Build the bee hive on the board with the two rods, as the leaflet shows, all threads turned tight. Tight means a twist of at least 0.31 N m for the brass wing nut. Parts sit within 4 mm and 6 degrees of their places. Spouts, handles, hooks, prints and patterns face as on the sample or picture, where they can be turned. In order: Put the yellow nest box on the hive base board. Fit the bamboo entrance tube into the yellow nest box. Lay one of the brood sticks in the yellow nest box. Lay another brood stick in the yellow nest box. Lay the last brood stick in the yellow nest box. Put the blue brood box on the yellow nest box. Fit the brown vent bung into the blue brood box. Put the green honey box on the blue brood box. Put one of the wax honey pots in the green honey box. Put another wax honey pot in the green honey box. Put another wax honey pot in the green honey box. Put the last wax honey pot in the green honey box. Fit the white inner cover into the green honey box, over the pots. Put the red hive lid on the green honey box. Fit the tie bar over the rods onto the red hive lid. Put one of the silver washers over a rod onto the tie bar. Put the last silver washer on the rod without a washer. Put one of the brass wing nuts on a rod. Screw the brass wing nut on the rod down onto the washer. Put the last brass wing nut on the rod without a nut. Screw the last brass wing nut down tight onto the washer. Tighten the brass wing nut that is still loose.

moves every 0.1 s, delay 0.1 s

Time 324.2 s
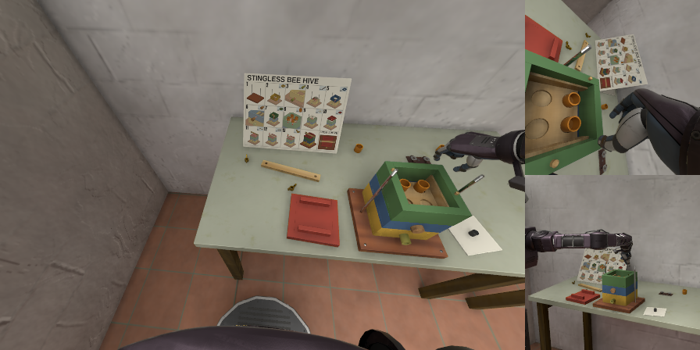C552 R618596333523595522435498576021t512516605i512563606m505536562r491534556l482533550e617546243

B507465516
B508461518
B509457520
B510452522
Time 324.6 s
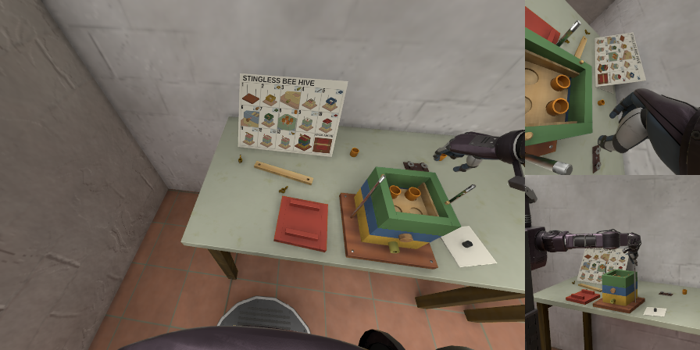C552 R618596334523595522435498576021t512516605i512563606m505536562r491534556l482533550e616546243

B511449523
B512447524
B512445526
B512442527
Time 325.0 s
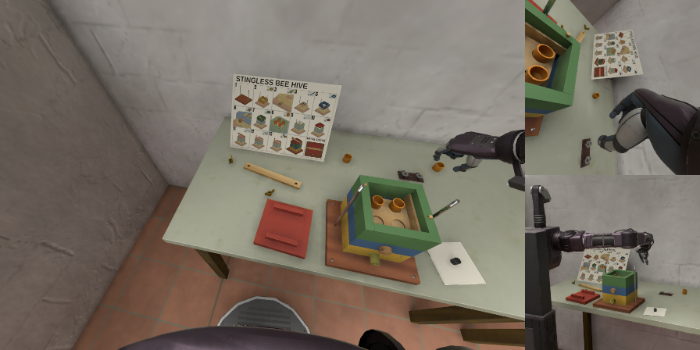C552 R618596334523595522435498576021t512516605i512563606m505536562r491534556l482533550e616546243

B512441527
B513440528
B513440528
B514439528
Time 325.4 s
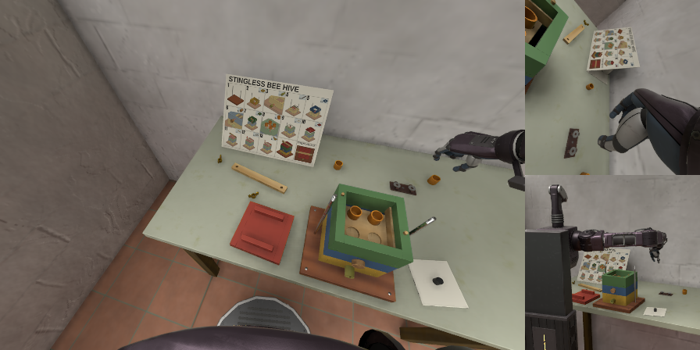C552 R618596334523595522435498576021t512516605i512563606m505536562r491534556l482533550e613546242

B513440527
B512443527
B512444527
B512447525
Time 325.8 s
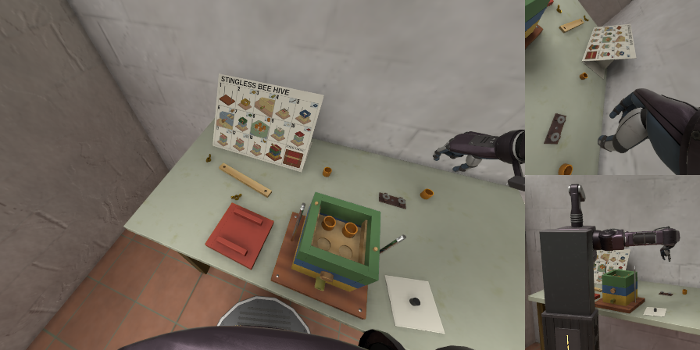C552 R618596334523595522435498576021t512516605i512563606m505536562r491534556l482533550e613546241

B511449523
B510452522
B509456520
B508459518
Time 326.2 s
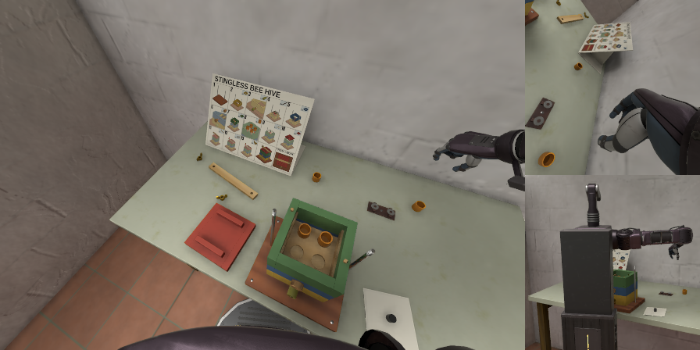C552 R618596334523595522435498576021t512516605i512563606m505536562r491534556l482533550e615546243

B507464516
B506470514
B505475512
B504480510
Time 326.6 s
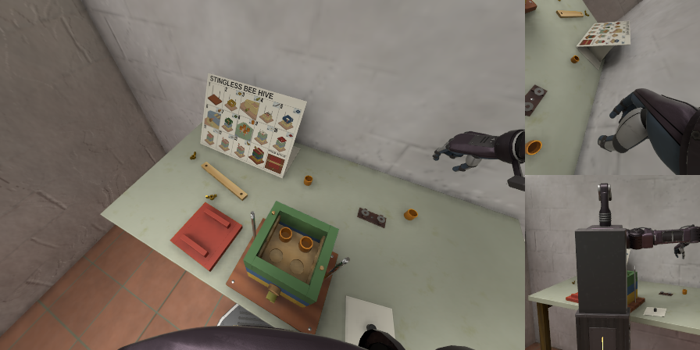C552 R617596334523595522435498576021t512516605i512563606m505536562r491534556l482533550e614546242

B503485507
B502491504
hold
hold
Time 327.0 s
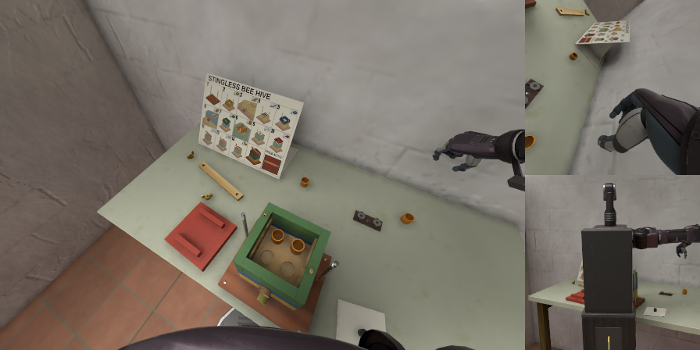C552 R617596334523595522435498576021t512516605i512563606m505536562r491534556l482533550e615546243

R495500500
R482510506497500503500t500497500i500502500
R467521514494501507500
R458526519493501508500
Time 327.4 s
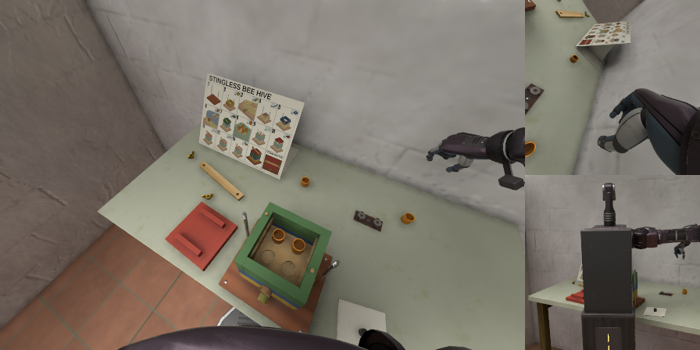C552 R613599335520596519435499576022t512515605i513564606m505536562r491534556l482533550e616546245

R455527519492501508500
R455527517493500509500
R457526516493500509500e487504533
R457526516493501508500e486506535
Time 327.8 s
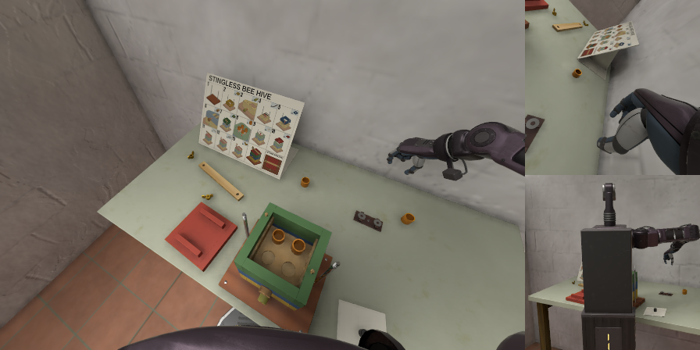C552 R595610342508599508436499577024t512514605i512565606m505536562r491534556l482533550e612546258

R456526518493501508500e483508534
R456527518493501509500
R457526517493501509500
R457526517494501508500
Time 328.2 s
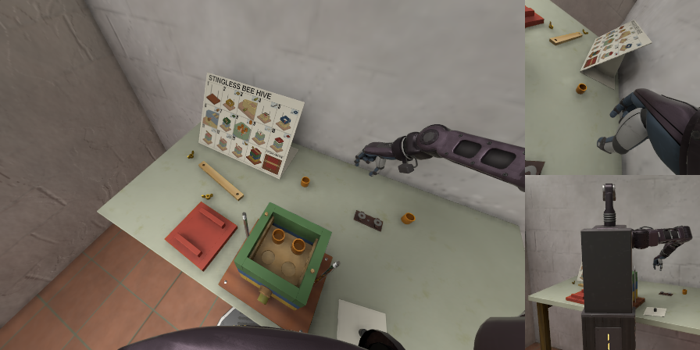C552 R577621349496600497437500578024t512514605i512565606m505536562r491534556l482533550e605550273

R457526517494500508500
R457526517493500509500
R458526516493501508500e467526526
R462524514495501507500e467523523
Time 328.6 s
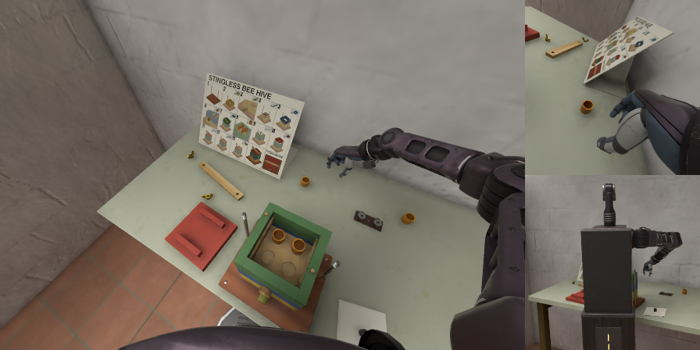C552 R557634357482597485438500578024t512514605i513565606m505536562r491534556l482533550e590563288

R466520513496501506500e468524518
R474516509497500504500e473522512
R482511506499500502500e481515508
R490505503e491508502
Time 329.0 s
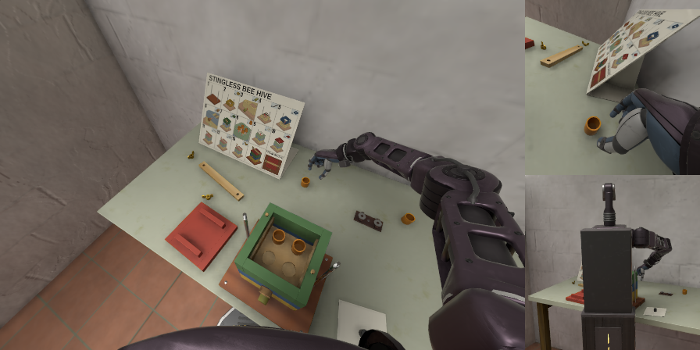C552 R545642362476595481438500578024t512514605i513565606m505536562r491534556l482533550e579571294

R495501500e498503501
R498500499
hold
R499499500
hold
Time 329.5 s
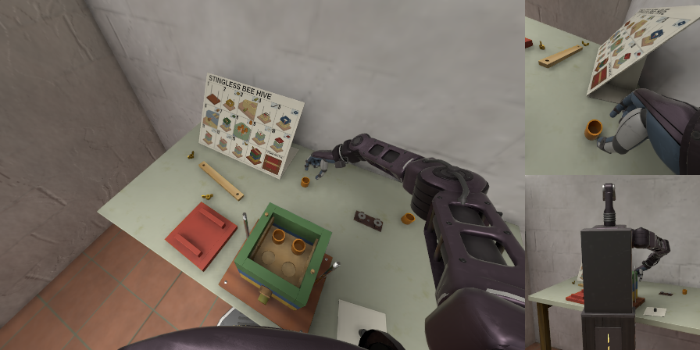C552 R544642362476595481438500579024t512514605i513565606m505536562r491534556l482533550e578572294

hold
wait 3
R500499499
hold
hold
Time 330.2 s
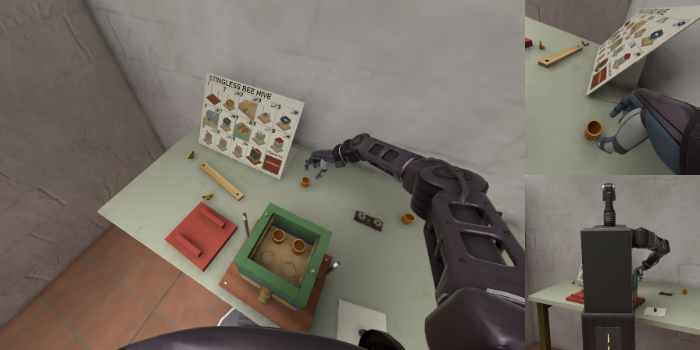C552 R544642362476595481438500579024t512514605i512565606m505536562r491534556l482533550e578572294

hold
R493508495
R487516492
R487518493
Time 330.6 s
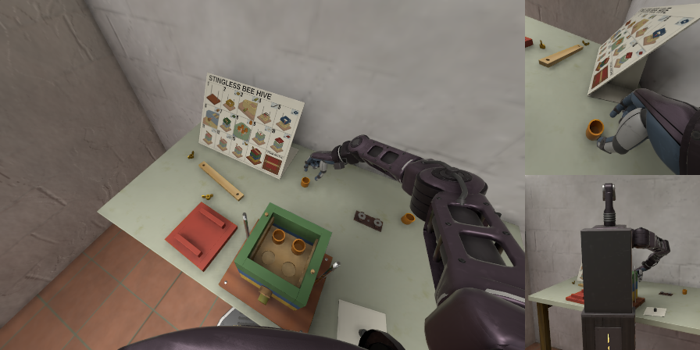C552 R542645361476595481438500579024t512514605i512565606m505536562r491534556l482533550e577574294

R492515496
R496513498
R498510498
R499505499
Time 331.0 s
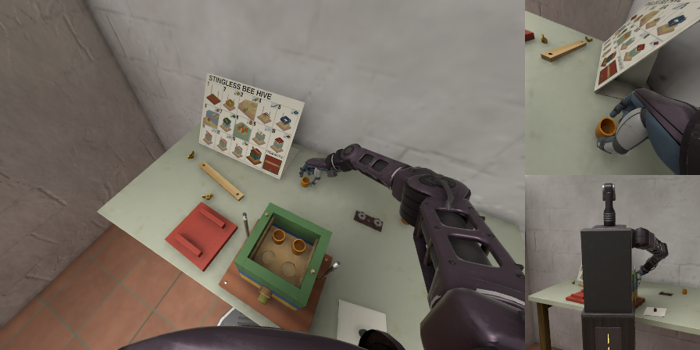C552 R540651360476595481438500579024t512514605i513565606m505536562r491534556l482533550e575578294

R499502499
hold
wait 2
Rt501506500i500493500
hold
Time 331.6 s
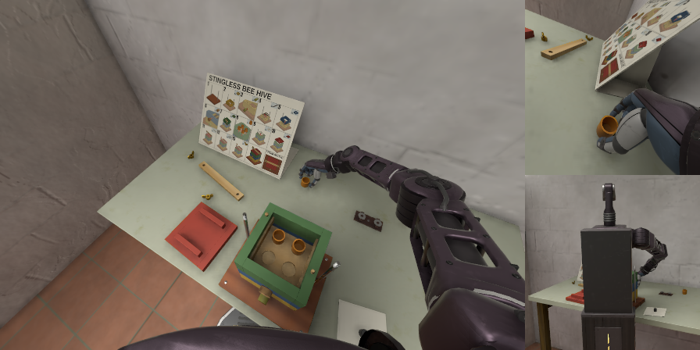C552 R540652360476595481438500579024t512514605i513565606m505536562r491534556l482533550e574578294

Rt500506500i500492499
Rt500505500i500494499
Rt500502500i500498500
Rt501504499i501495499r500500499
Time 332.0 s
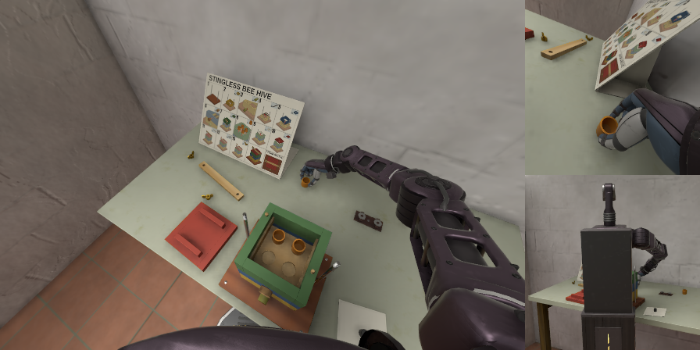C552 R540652360476595481438500579015t512519605i512558605m505536562r491534556l482533550e574578294

Rt501507498i502491498m500500498r500500497l500500498
Ri501491498m500500497
R499494499t500508498i500491498
R499484499m500500497r500500498l501500498
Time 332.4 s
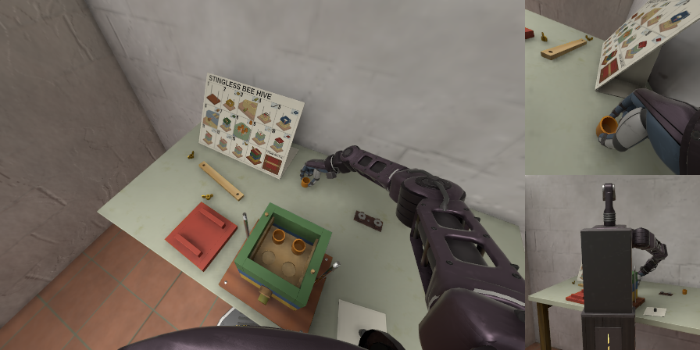C552 R540652360476595481438500579014t513520604i513556605m505536560r492534553l482533548e575578294

R497473495500498500500i501492498r500500498
R493466489499494500500m500500497r500500498l501501498e520472497
R489461482499490500500e521468496
R486459477500487500500m500500498r500500498l500500498e520468495
